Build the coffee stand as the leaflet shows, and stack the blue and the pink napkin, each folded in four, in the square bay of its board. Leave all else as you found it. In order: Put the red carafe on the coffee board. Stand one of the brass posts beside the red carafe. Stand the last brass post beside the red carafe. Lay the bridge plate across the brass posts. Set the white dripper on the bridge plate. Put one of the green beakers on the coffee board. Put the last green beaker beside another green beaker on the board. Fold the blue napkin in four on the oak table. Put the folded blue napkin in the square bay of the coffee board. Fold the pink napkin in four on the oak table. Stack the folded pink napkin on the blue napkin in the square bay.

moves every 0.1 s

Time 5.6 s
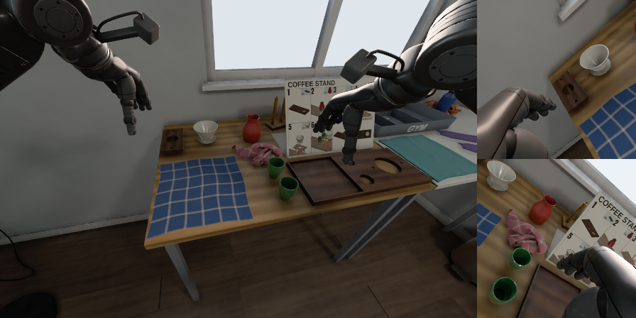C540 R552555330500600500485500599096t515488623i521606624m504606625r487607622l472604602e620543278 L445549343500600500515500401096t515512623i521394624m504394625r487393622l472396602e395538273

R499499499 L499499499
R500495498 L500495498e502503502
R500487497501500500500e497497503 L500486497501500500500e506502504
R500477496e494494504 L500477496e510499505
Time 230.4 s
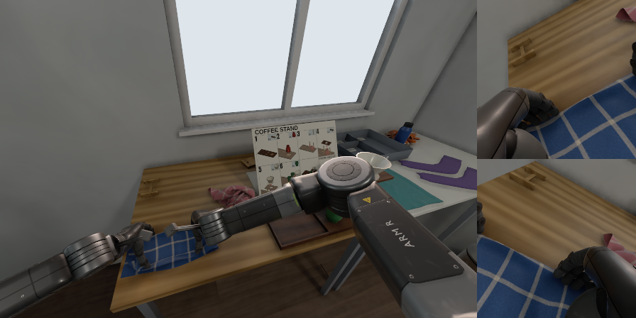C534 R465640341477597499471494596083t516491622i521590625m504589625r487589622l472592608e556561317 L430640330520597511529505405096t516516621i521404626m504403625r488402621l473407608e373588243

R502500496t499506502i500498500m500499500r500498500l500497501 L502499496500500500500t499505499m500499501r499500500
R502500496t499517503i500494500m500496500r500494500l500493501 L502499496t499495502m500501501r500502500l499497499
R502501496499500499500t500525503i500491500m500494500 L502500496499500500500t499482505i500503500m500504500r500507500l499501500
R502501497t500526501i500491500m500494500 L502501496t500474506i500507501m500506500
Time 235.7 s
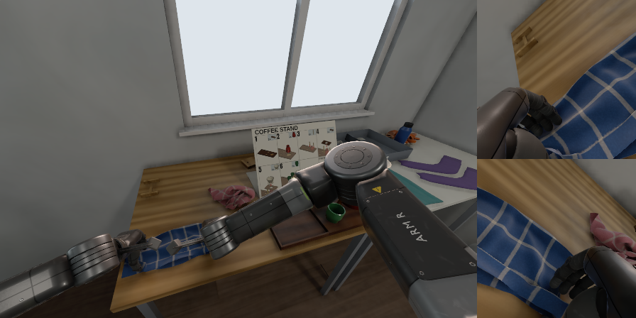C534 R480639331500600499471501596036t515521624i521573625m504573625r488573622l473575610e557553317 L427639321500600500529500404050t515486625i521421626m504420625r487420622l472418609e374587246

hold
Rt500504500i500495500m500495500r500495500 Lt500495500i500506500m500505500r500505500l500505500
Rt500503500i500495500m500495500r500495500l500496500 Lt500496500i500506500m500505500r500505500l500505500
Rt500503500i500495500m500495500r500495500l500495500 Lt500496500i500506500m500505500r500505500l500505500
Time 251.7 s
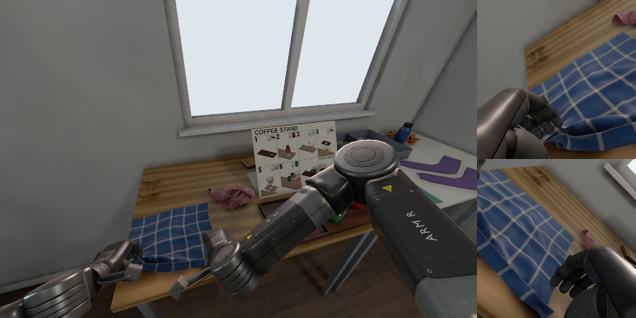C534 R484631319496599514460485590041t515519624i521574625m504575625r488575622l472577609e562550317 L430633313510598520528516405041t515481624i521425625m504426625r488426621l472423609e369584233

R490476528495504499500 L487472518491500505500
R487485535495505499500 L482482526491499505500
R486495539494505499500e491497500 L479494531491499505500
R486502540494504499500e487502501 L480503528492499505500
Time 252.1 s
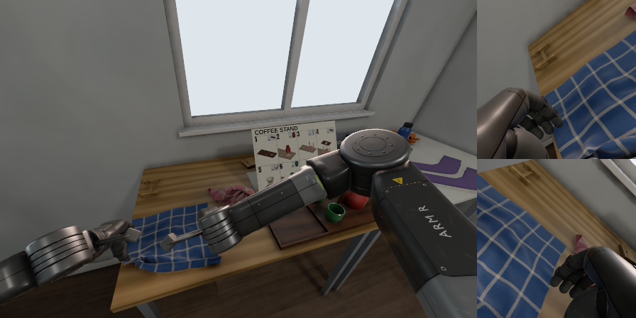C534 R479624330498600507466493594041t515519624i521575625m504575625r488575622l472577609e560546316 L423624321504600508528506404041t515481624i521425625m504426625r487426621l472423609e370582241

R486504539496504499500e485504501 L485504521494500504500
R488504533497503499500e485506501 L492502511496500502500
R491502525498503500500 L498499504499500501500
R496502512
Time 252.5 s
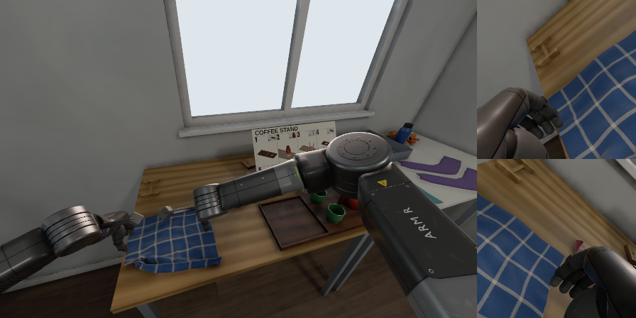C534 R474626345500600500470500595041t515519624i521575625m504575625r488575622l472577609e555548316 L418626328500600499529499404041t515481624i521425625m504426625r487426621l472423609e372583245

R500500504
R501499500500500500500
hold
hold
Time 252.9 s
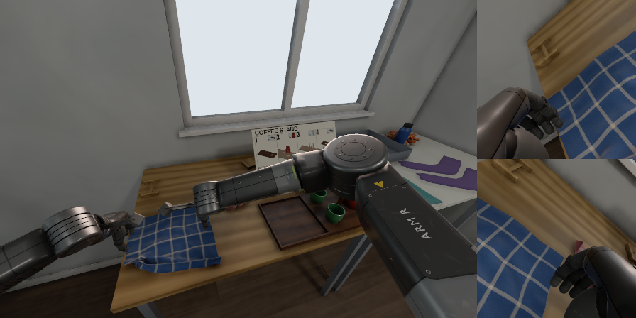C534 R473626347500600499471501596041t515519624i521575625m504575625r488575622l472577609e554549317 L418626328500600500528500404041t515481624i521425625m504426625r487426621l472423609e372583245

hold
Re503507501
Re508521502
Re511533502
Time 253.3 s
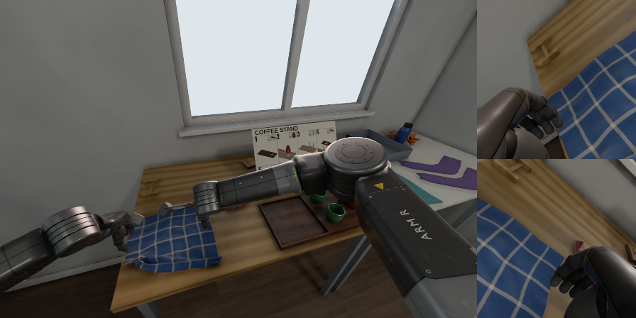C534 R473626347500600499471501596041t515519624i521575625m504575625r488575622l472577609e556552317 L418626328500600500529500404041t515481624i521425625m504426625r487426621l472423609e372583245

Re510538501
Re508539499
Re506539497
Re504538495 L500498499
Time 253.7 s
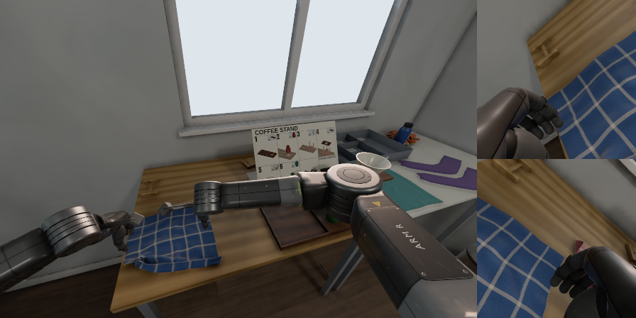C534 R473626347500600499471501596041t515519624i521575625m504575625r488575622l472577609e559567317 L418626328500600500528500404041t515481624i521425625m504426625r487426621l472423609e372583245

Re502537494
Re500526495
hold
hold
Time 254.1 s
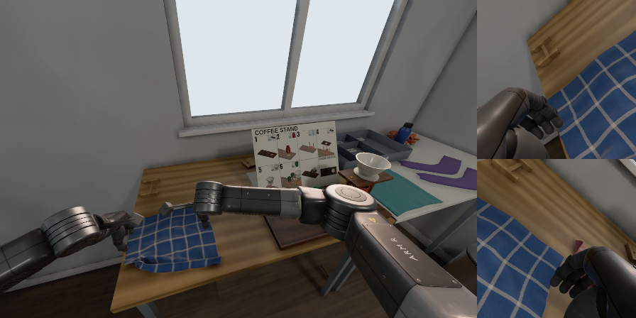C534 R473626347500600499471501596041t515519624i521575625m504575625r488575622l472577609e560578315 L418626328500600500529500404041t515481624i521425625m504426625r487426621l472423609e372583245

hold
R501500499t500501500i500499500m500499500r500499500l500499500 L501500499t500499500i500501500m500501500r500501500l500501500
R500507500500499500500t500505499 L500507500500499500500t500496499
R500516500500498500500t500501500 L499516501500498500500t500499500
R499525501500497500500 L499525502500498500500t500497500
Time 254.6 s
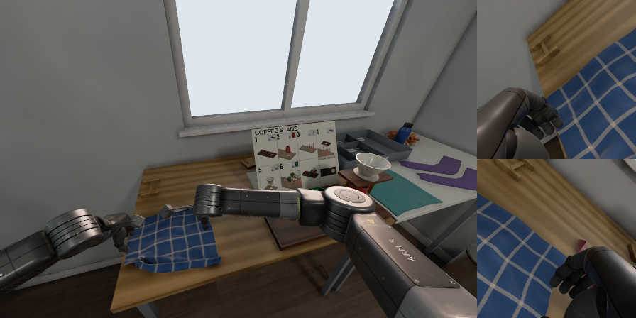C534 R473630347500600499470501595037t515522624i521574625m504574625r488574622l472576609e559579315 L417629328500600500530500405037t515479624i521426625m504427625r488426621l472424609e372584245

R500529501500497500500 L498529502500497500500t500494499i500502500m500501500
R500526500 L499525501t500501500i500500501m500500501
R501518500 L500517500m500500501
R501509500 L501509499m500499500
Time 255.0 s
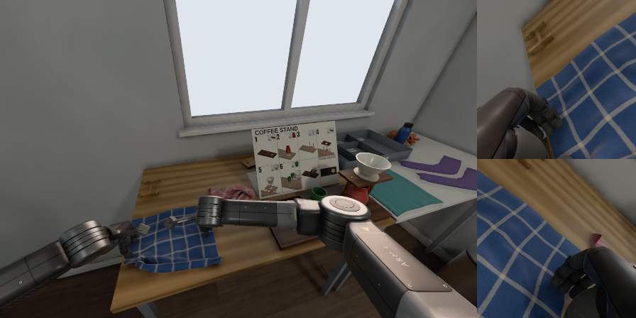C534 R472640348500600499467501595039t515520624i521574625m504574625r488574622l472576609e559585313 L417640329500600500532500405037t515478624i521426626m504427626r488426621l472424609e374588244

R501505499 L501504499
L501501499m500500499
L501501499
Rm501500500 Li500501499
hold
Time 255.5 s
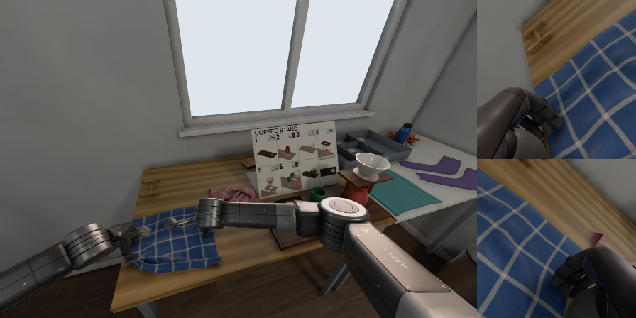C533 R472641348500600500467500595038t515520624i521574625m504573625r488574622l472576609e559585313 L416641329500600500532500405038t515479624i521427625m504427625r488426621l472424609e374588245

Rm501500501
Ri500500501
Rm500500501 L501501499
Ri500500501 Lm500500501
hold
R502503499 L501502499i500500501
hold
Lt500500501
Rm499501500 Li500499500
Ri500500499
